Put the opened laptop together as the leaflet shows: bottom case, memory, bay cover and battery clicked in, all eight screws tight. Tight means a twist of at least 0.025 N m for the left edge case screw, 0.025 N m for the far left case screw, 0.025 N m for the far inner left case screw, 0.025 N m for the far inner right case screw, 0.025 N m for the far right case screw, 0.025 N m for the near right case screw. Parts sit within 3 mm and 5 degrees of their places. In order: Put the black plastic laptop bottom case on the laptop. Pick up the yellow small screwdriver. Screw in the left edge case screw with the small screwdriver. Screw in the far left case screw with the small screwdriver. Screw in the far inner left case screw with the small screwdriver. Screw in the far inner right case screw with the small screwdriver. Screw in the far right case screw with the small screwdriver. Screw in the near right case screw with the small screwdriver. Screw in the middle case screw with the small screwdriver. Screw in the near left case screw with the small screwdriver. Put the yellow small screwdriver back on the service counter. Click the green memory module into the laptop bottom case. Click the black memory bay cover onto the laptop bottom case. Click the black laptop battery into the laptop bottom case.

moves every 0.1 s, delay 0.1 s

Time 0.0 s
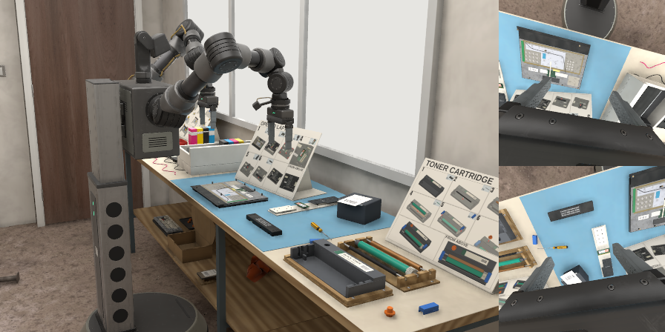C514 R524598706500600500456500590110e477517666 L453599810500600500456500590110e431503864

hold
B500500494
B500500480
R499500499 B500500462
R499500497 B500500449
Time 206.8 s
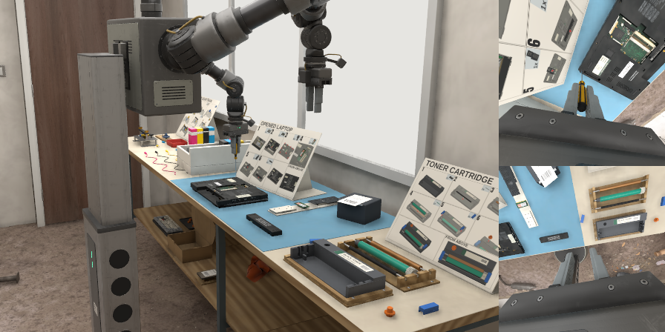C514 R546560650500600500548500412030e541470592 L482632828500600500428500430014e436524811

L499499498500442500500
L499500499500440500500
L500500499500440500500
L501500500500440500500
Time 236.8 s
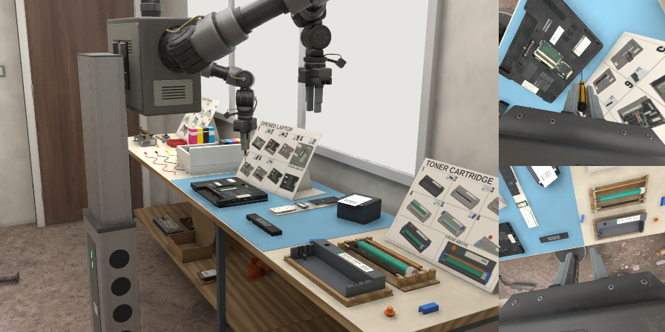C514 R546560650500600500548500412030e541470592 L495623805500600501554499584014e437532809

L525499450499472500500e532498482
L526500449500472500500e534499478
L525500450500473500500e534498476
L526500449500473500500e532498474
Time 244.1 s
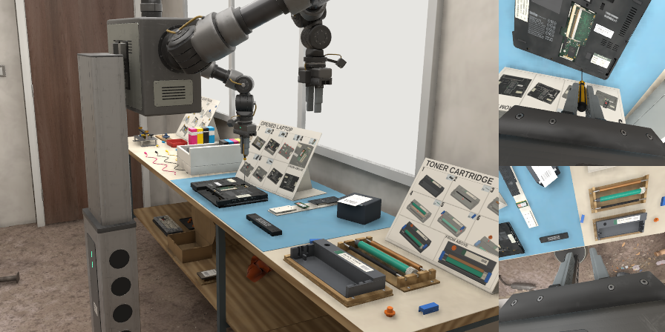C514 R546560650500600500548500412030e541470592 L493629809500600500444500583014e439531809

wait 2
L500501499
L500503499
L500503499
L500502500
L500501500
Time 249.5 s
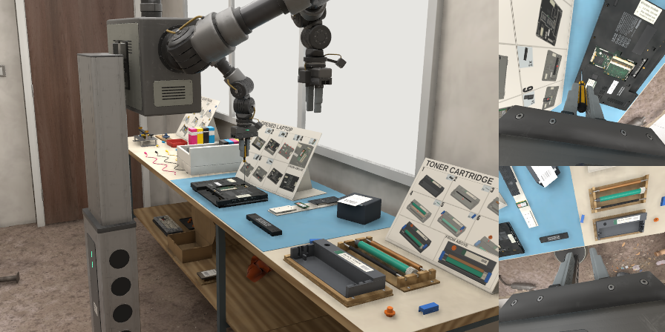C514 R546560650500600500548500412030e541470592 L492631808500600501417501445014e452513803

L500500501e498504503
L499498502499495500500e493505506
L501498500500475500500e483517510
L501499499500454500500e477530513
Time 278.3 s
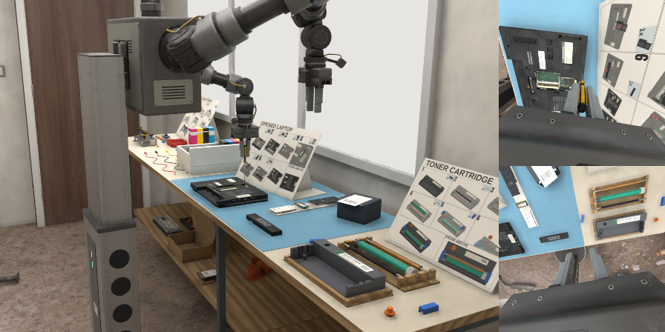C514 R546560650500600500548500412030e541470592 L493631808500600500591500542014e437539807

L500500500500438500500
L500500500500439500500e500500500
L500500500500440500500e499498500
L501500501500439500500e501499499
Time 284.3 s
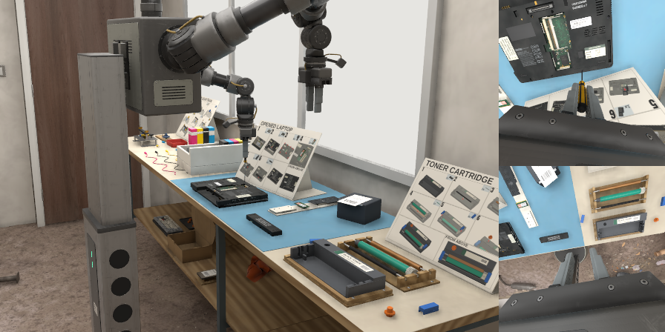C514 R546560650500600500548500412030e541470592 L493632808500600500485500599014e437541807

L500502501500462500500
L500503500500489500500
L500503499500521500500
L500503499500546500500e502491502
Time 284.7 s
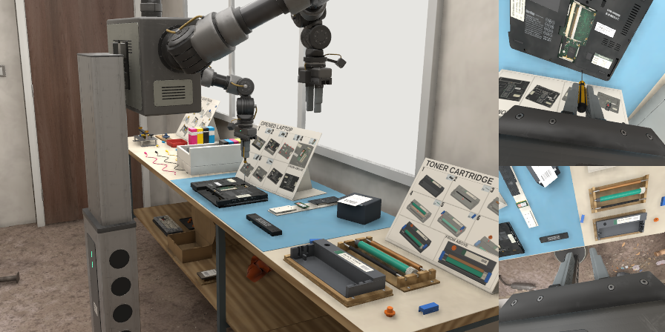C514 R546560650500600500548500412030e541470592 L493632809500600500448500586014e437542806

L499503499500559500500
L499503500499561500500
L499503499500562500500
L499502499500563500500
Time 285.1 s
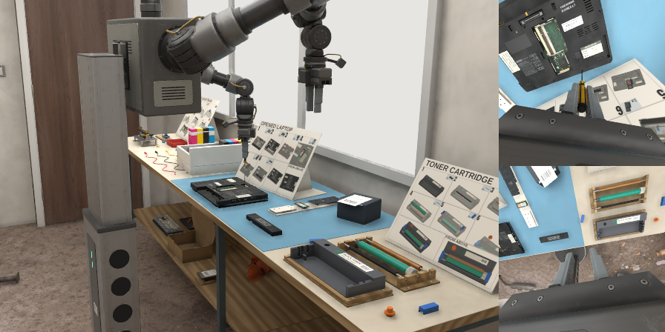C514 R546560650500600500548500412030e541470592 L493632808500600500524500597014e438538807

L499502499500563500500
L500503499500562501500
L500502498501562501500
L499502500500562500500
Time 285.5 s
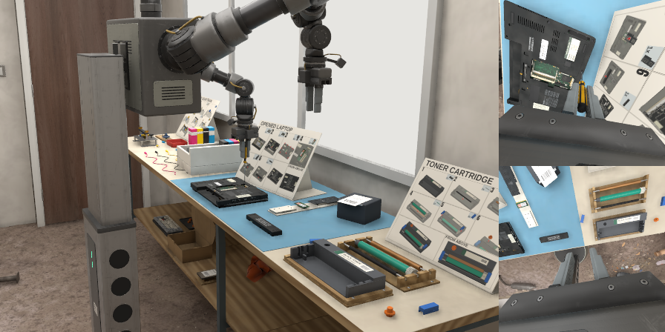C514 R546560650500600500548500412030e541470592 L493632808500600500589500545014e439535808

L499502501499563500500
L499503501499562500500e506487499
L499503500500563500500
L498503500500563499500
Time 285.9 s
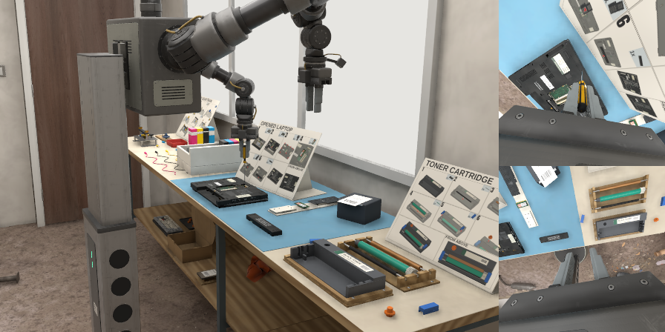C514 R546560650500600500548500412030e541470592 L492632808500600500593500463014e441530808

L500503500500563500500
L500503501500561500500
L500503501500561500500
L499503500500562499500e503493500
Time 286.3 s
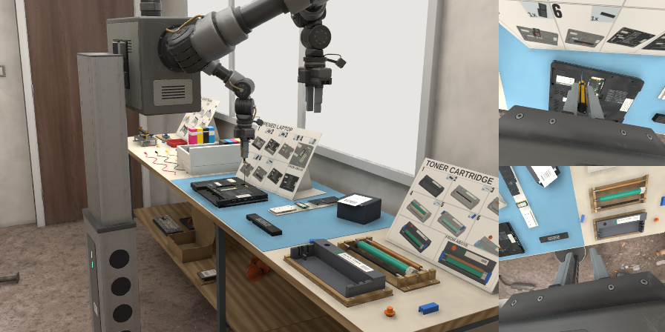C514 R546560650500600500548500412030e541470593 L492632808500600500532500405014e444525807

L500503500500563500500e499500500
L500503500500562500500
L500503501499562500500e499504501
L500503501499558500500
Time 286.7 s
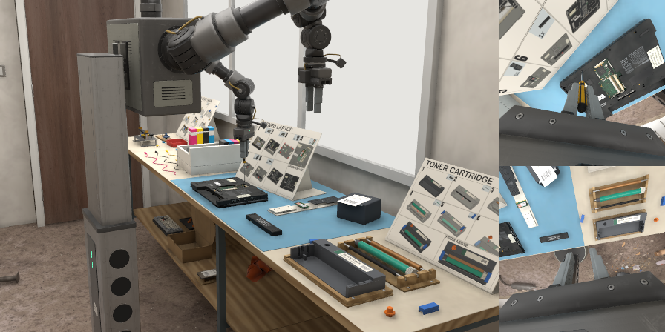C514 R546560650500600500548500412030e541470592 L492632809500600501450501414014e445523807

L500503501499539500500e499503500
L500503500499517500500
hold
hold
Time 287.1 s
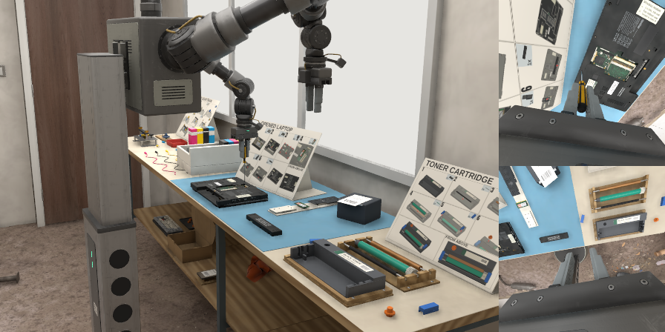C514 R546560650500600500548500412030e541470592 L492632809500600500417500444014e444523807

hold
L500500500
L500498499500496500500
L500497499500477500500
L500498499500455500500
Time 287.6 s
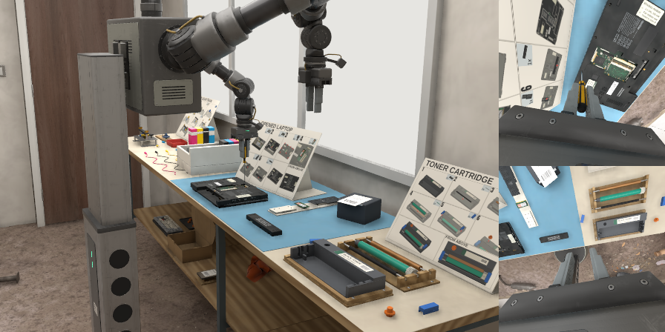C514 R546560650500600500548500412030e541470592 L492632809500600500420500440014e444523807

L499499499500442500500
L499500499500440500500
L500500499500439500500
L500500499500439500500
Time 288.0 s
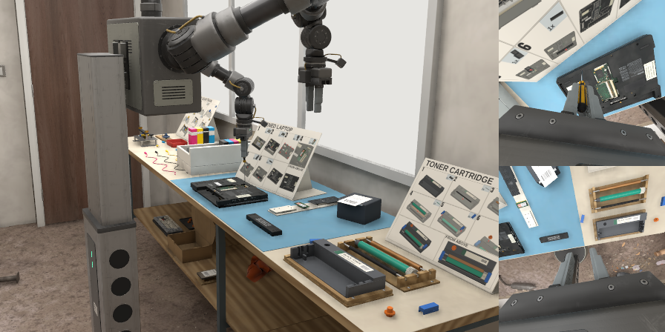C514 R546560650500600500548500412030e541470592 L492631808500600500487500401014e442527808

L500500500500439500500
L500500500500440500500
L500500499500439500500
L500500499500439500500
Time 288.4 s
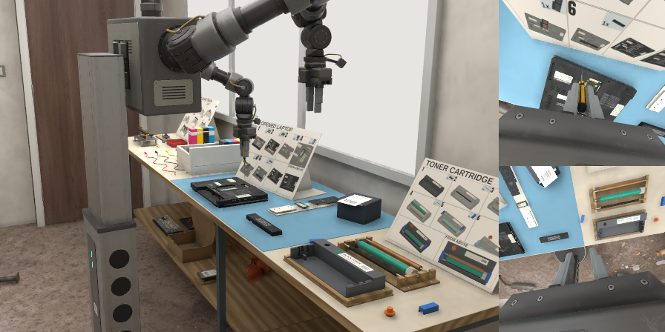C514 R546560650500600500548500412030e541470592 L492631808500600500566500425014e439533808

L501500499500439500500
L501500500500439500500e498508499
L501500500500440500500
L501500500500439500500
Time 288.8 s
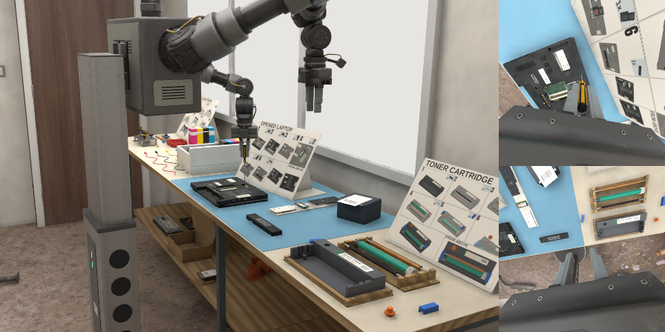C514 R546560650500600500548500412030e541470592 L493631808500600500600500500014e438537808

L500500500500438500500
L500500500500439500500e501506498
L500500500500438500500e501501499
L501500500500440500500e502500499
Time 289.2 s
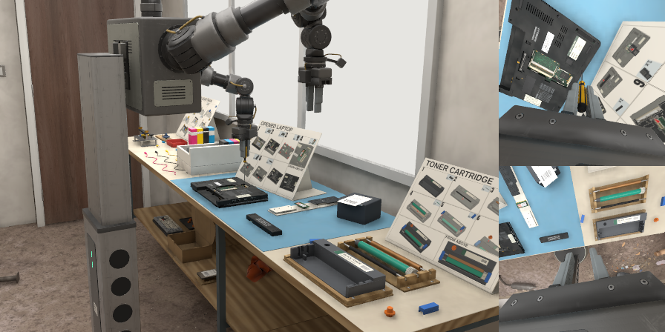C514 R546560650500600500548500412030e541470592 L493631808500600500565500576014e437541807

L501500501500439500500e501502499
L501500501500439500500e499499500
L500500501500440500500
L499501501500443500500e500499500
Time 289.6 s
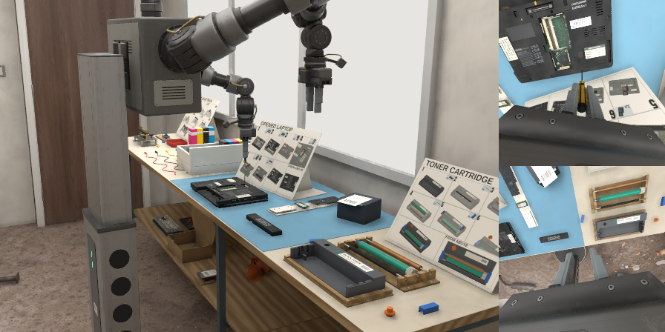C514 R546560650500600500548500412030e541470592 L493632809500600500485500599014e437541807

L499503500500463500500
L499503500500488499500
L500503499500520500500e501495501
L500503499500546500500
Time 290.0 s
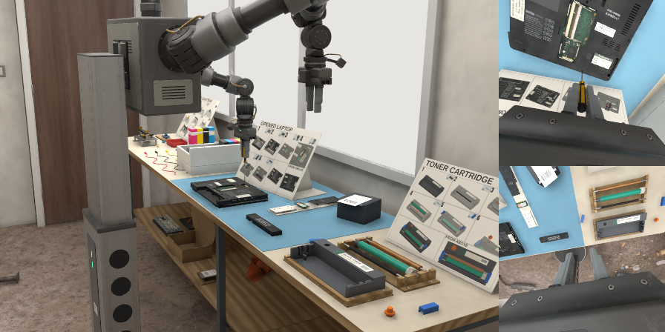C514 R546560650500600500548500412030e541470592 L493632809500600501448500586014e437541807

L501503499500559501500
L500503499500561501500
L499503499500562500500
L499503499500562500500
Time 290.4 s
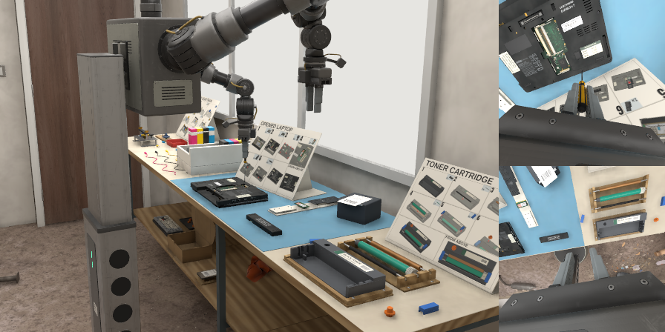C514 R546560650500600500548500412030e541470592 L493632808500600501524499597014e439537807

L499502499500562500500
L500503499500562501500
L500503499500562501500
L499502500500563500500e506487500
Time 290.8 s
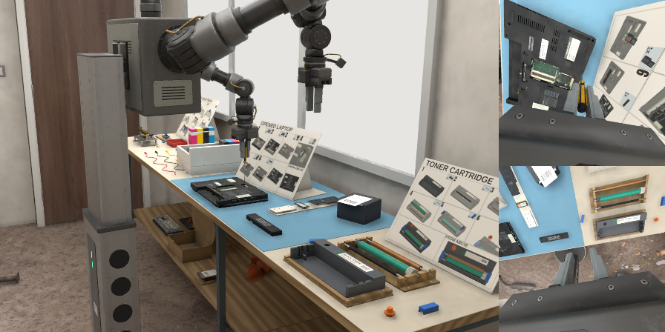C514 R546560650500600500548500412030e541470592 L493632808500600501589500546014e440533808

L499502501499562500500
L499502501499562500500
L499503500500562500500
L499503500500561500500
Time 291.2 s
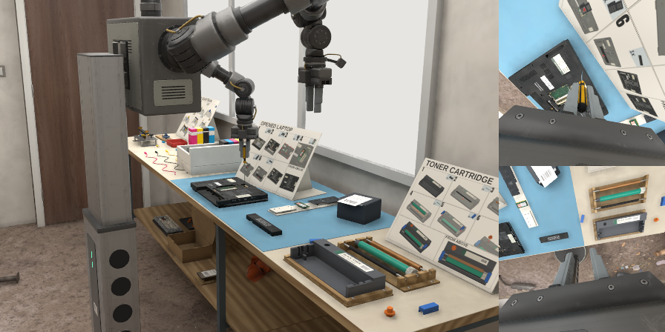C514 R546560650500600500548500412030e541470593 L493632808500600500592500462014e442528807

L500503500500562500500
L499503500500563500500
L500503500500562500500e501495499
L500503500500562500500e498499500
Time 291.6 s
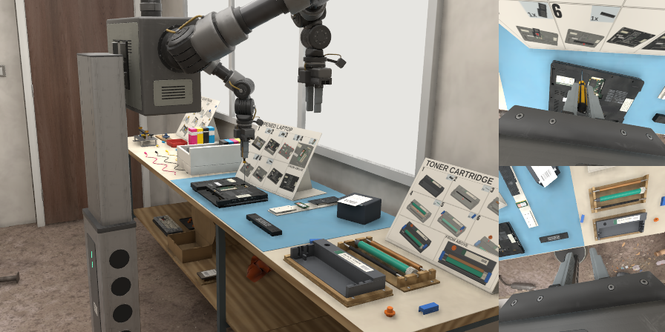C514 R546560650500600500548500412030e541470593 L492632808500600501532501405014e445524807

L500503501499562500500e498501500
L500503501499562500500e499500500
L500503501499562500500e500501500
L501503501499558500500e500500499
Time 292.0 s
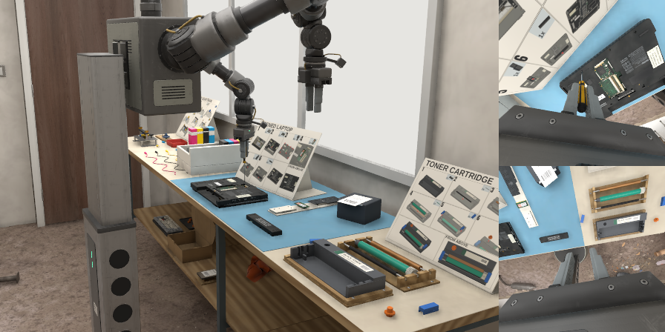C514 R546560650500600500548500412030e541470592 L492632809500600501449501414014e445523807

L500503501499538500500
hold
hold
hold
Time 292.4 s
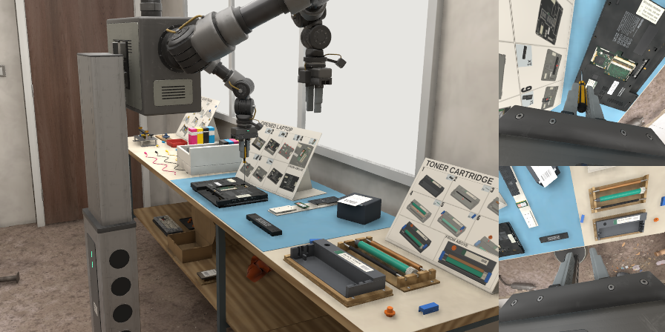C514 R546560650500600500548500412030e541470592 L492632809500600500417500444014e445523807

L500500499
L500498499500497500500
L500497499500477500500
L500498499500454500500
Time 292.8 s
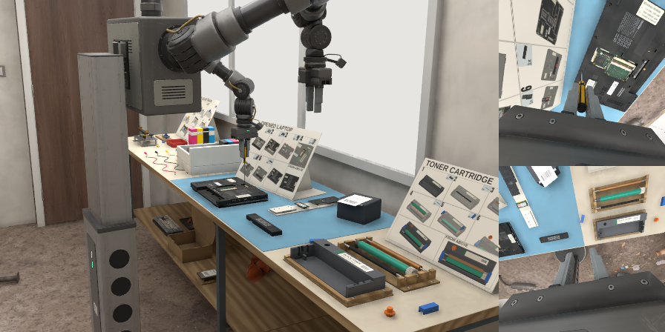C514 R546560650500600500548500412030e541470592 L492632809500600500420500440014e445522807

L499499499500442500500
L499500499500440500500
L500500500500440500500
L500500499500439500500
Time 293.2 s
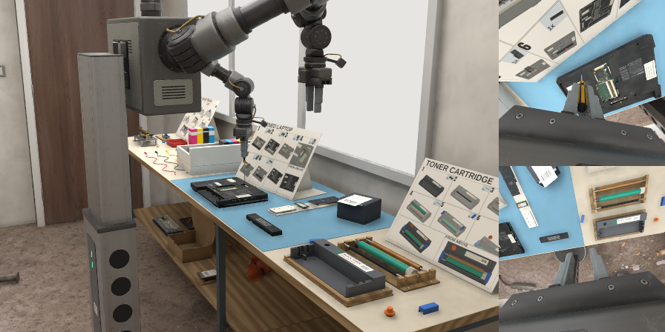C514 R546560650500600500548500412030e541470592 L492631808500600500487500401014e442527808

L500500499500439500500
L500500500500439500500
L501500500500439500500
L501500499500440500500
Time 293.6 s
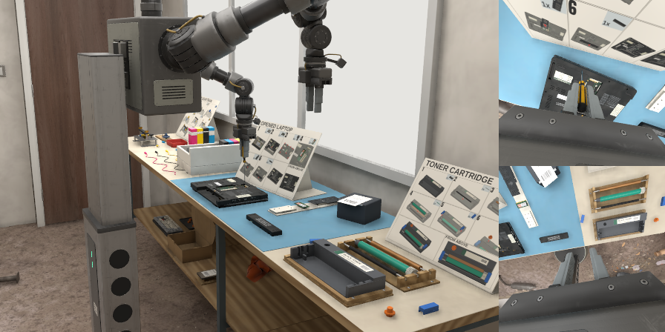C514 R546560650500600500548500412030e541470592 L492631808500600500566500425014e439532808

L501500499500439500500e498509499
L500500499500439500500
L501500500500438500500
L500500500500439500500
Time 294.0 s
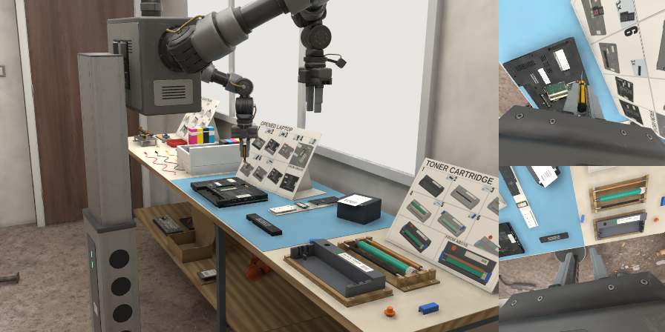C514 R546560650500600500548500412030e541470592 L493631808500600500600500501014e438536808

L501500500500439500500
L500500500500439500500
L500500500500439500500e502503499
L501500501500439500500
